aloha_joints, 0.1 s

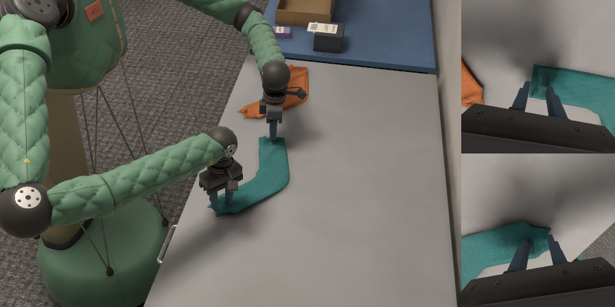R joints 49 61 -71 120 64 -84 96, 604 -298 805, 0 1 -100, -63 -78 0, 36. L joints 51 31 -69 109 58 -99 83, 670 39 819, 0 0 -100, 24 -97 0, 32. Torso joints 716. Base. Camera 961 -1402 1919, -22 74 -63, 96 28 -1
[0.898, 0.544, -1.205, 1.898, 1.021, -1.720, 1.446, 0.29, 0.860, 1.060, -1.243, 2.100, 1.126, -1.470, 1.684, 0.33, 0.716, 0.000, 0.000, 0.000]

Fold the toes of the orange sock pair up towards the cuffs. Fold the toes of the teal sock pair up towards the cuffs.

[0.946, 0.589, -1.206, 1.968, 1.085, -1.746, 1.284, 0.29, 0.891, 1.060, -1.248, 2.111, 1.149, -1.488, 1.693, 0.33, 0.716, 0.000, 0.000, 0.000]
